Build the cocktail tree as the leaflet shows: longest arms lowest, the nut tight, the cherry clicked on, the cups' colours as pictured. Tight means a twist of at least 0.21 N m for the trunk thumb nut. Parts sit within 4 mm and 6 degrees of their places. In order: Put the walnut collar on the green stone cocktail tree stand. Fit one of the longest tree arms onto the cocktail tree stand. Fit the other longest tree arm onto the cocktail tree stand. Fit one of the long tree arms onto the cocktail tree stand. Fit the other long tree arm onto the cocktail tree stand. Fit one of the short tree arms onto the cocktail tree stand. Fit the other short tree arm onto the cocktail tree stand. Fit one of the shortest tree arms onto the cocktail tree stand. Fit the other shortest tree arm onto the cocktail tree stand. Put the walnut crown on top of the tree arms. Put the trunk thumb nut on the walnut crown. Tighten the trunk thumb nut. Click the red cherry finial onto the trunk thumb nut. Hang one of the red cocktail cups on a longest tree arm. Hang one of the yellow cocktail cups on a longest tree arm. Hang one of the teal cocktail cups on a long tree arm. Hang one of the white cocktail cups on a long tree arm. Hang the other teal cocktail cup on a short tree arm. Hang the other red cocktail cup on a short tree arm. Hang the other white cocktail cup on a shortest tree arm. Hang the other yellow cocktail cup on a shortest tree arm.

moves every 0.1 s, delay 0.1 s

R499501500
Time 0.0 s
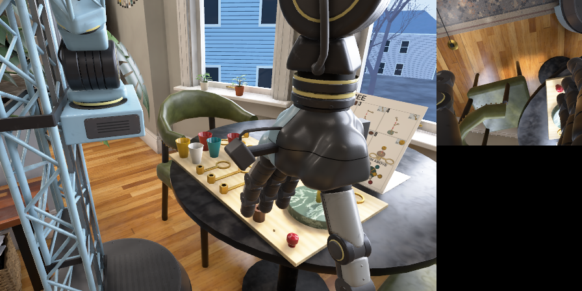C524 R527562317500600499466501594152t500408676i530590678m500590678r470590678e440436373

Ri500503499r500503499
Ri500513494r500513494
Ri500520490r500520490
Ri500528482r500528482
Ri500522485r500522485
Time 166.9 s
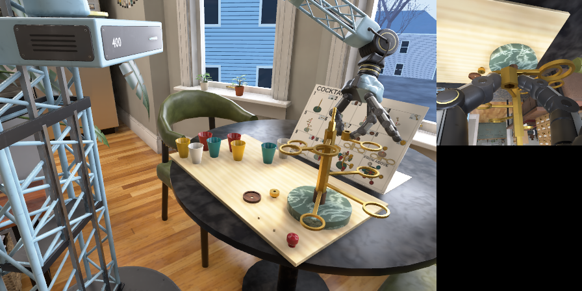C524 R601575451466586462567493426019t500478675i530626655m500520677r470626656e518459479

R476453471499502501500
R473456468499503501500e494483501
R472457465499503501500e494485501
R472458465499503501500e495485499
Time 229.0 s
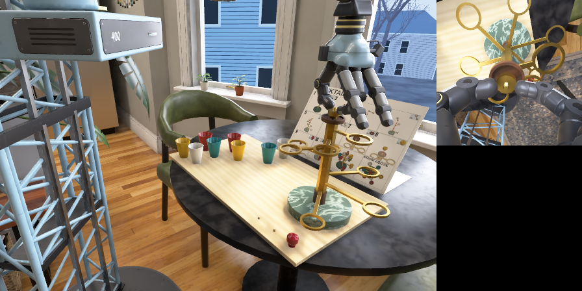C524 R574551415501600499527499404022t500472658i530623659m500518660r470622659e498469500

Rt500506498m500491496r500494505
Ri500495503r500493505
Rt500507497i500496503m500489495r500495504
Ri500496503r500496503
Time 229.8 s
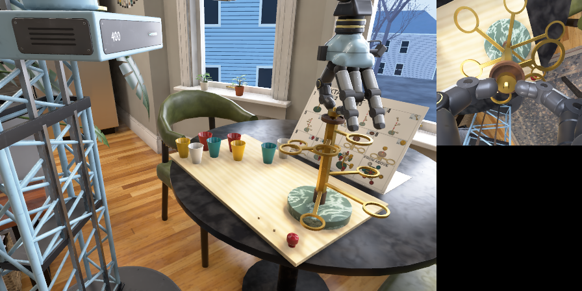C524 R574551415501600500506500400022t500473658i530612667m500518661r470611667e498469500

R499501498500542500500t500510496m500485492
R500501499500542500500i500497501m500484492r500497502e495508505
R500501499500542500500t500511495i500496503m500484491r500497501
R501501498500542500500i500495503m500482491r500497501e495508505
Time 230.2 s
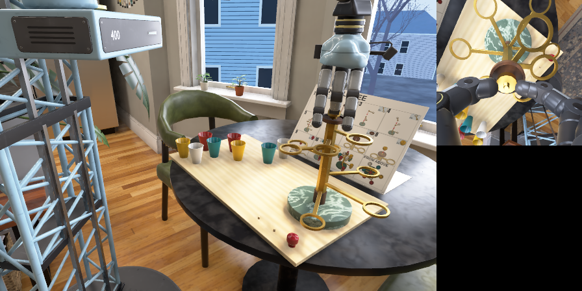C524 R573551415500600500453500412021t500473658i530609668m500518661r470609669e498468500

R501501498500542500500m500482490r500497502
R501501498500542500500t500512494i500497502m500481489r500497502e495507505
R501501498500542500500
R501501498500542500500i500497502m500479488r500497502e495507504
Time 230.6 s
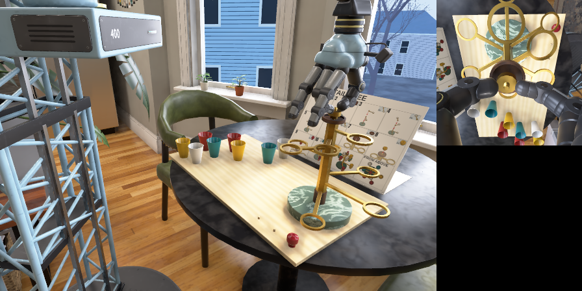C524 R573550416500600499410500456021t500474658i530605671m500518661r470605671e498468500

R501501498500541499500
R501501497500540499500t500513493i500497501m500477487r500497501e495508505
R501501497500540500500i500497501r500497501
R501502497501541500500e496507504
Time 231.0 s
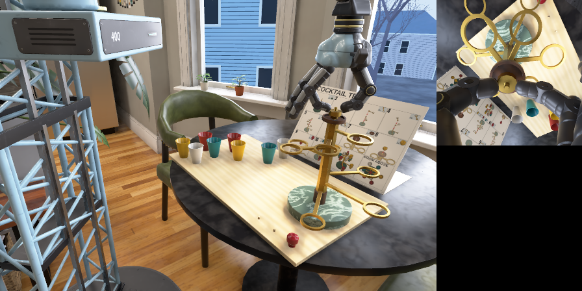C524 R573550416500600499403500522021t500474659i530601673m500519661r470601673e498467501

R500502497501541499500t500514492i500497501m500476485r500498501
R501501497500540500500t500515492i500497502r500497502e497509505
R501501497500540500500i500497502m500474484
R501501497500541500500i500497502r500497502
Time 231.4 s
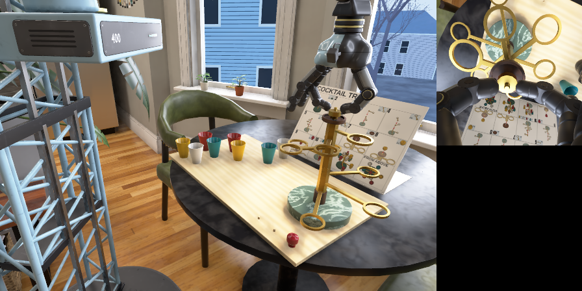C524 R573550416500600500432500574021t500474659i530598675m500519661r470599675e498467501

R501501496500541500500e496509505
R501501496500540500500t500515491i500498501r500497501e496511504
R500502496500541500500e495508505
R500502496500542500500e495508505
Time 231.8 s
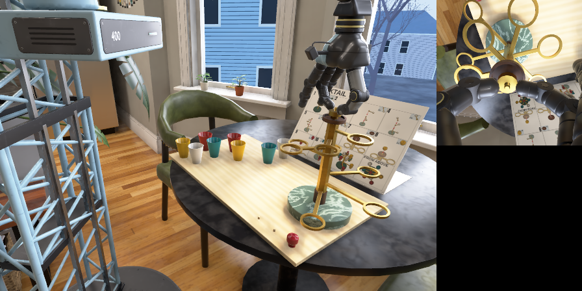C524 R573550417500600500487500599021t500474659i530596676m500519661r470595676e498467501

R501502495500542500500e497506503
R500501495500542500500e496509504
R500502495500542500500e497509503
R500502495500542500500e496508504
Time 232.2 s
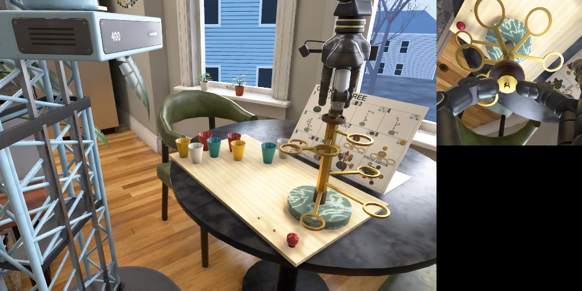C524 R574550416500600500540500592021t500474659i530596676m500519661r470595676e498466500

R499502495500542500500e495508505
R499501495500542500500e495508505
R499502495500542500500e495508505
R499501495500542500500e496508504
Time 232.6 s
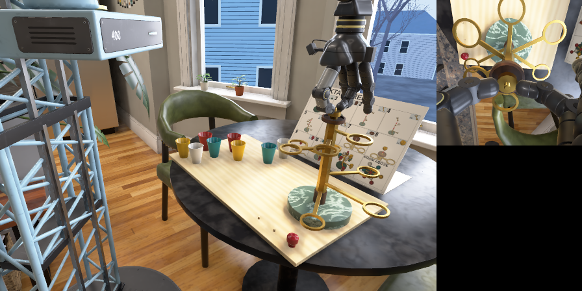C524 R574551416500600500590500544021t500474659i530596676m500519661r470595676e498466500

R499501495500542500500e496508504
R499501495500542500500e496507503
R498501495500542500500e496508504
R498501495500542500500e495508505
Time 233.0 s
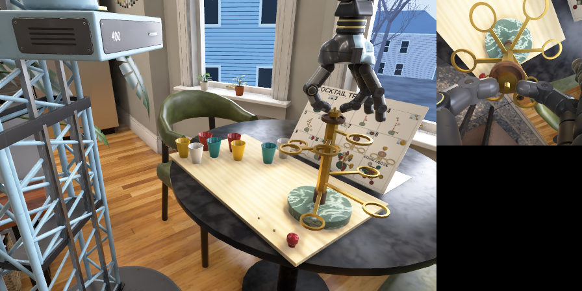C524 R574551416500600500600500491021t500474659i530596676m500519661r470595676e498466500

R498501495500542500500e495507505
R498501496500539499500e496507503
R498501496500525500500e497508505
hold
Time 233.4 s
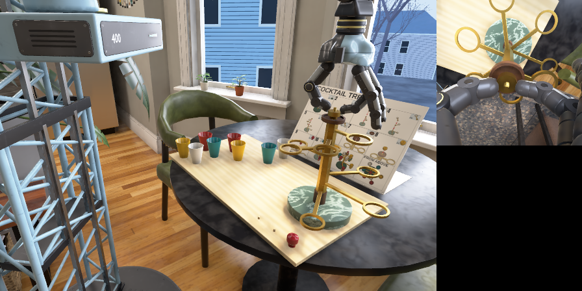C524 R574551416500600500579499438021t500474659i530596676m500518661r470595676e498466500

hold
R498501497500500499500
hold
hold
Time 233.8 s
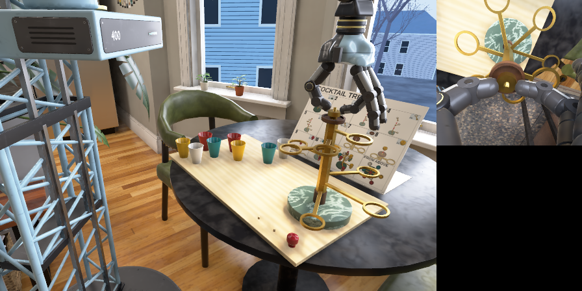C524 R574551416501600500576499435021t500474659i530596676m500518661r470595676e498466500

Rt500513494i500499500m500480489
Rt500504498m500493497
Rt500499500i500501500m500500501
Ri500501500m500501500
Rt500499500
Rt500498500m500502500
Rt500496500m500504500
Rt500494500i500509495m500509500r500510495
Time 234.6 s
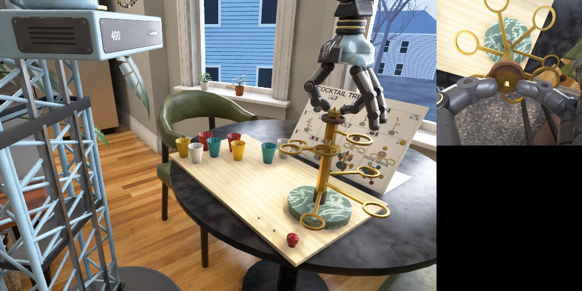C524 R574551415501600500576499435023t500473659i530596676m500519661r470595676e498466500

Rt500496499i500517490m500508499r500519489
Rt500499499i500517490r500520488
Rt500501499i500516489r500519487
Rt500502500i500513490r500513491
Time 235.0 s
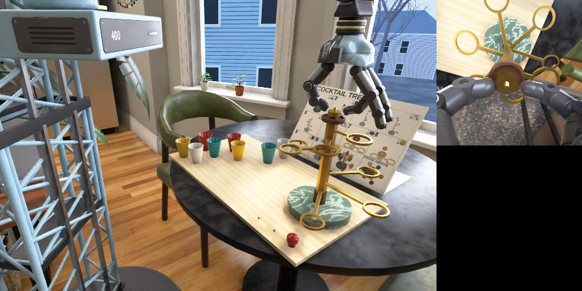C524 R574551415501600499576499435036t500468658i530610668m500527661r470610668e498466500

Ri500510492r500508493
Ri500507495r500504497
R499500498500497500500r500502498
R499500498500483500500i500501499
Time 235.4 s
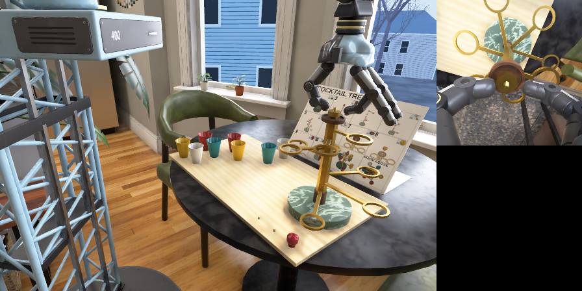C524 R574551415501600499576499435035t500470658i530624658m500528660r470623658e498466500

R499500498500467500500e496507503
R499500499500460500500i500502498r500503497
R499500499500459501500i500504496r500503497e495511505
R499499499500459501500i500504496
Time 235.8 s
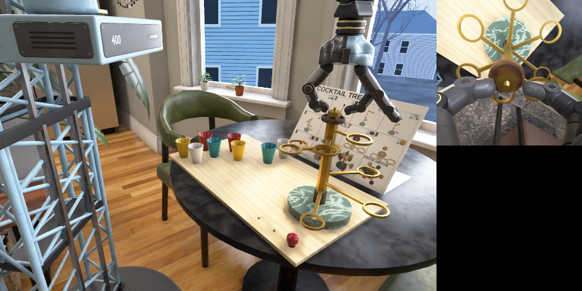C524 R574551415501600499596499471035t500470658i530622660m500528660r470621661e498466500

R498502498500458500500e495509504
R499502498501459500500i500504496
R499499499500459500500r500503497e496509504
R499499499500459500500
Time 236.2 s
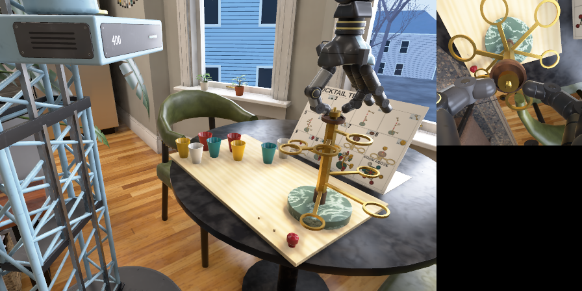C524 R574551416501600500592499539035t500470658i530622660m500528660r470620661e498466500

R498502498500459500500e495510505
R498502498500459500500r500503497
R499500498500459500500r500503497e496509503
R498500499500459501500r500503497
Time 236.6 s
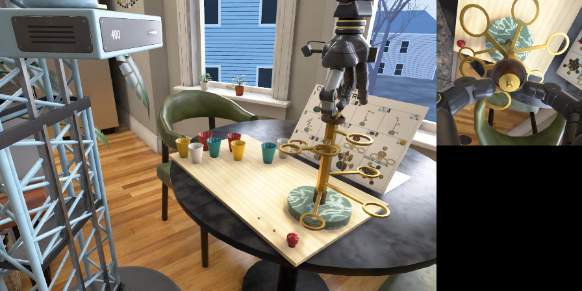C524 R574551416501600500558500581035t500470658i530622660m500528660r470618663e498466500

R499500498500459501500r500503497e494510506
R499499499500459500500
R498501498500459500500r500505496e495510505
R498501498500458500500r500506495
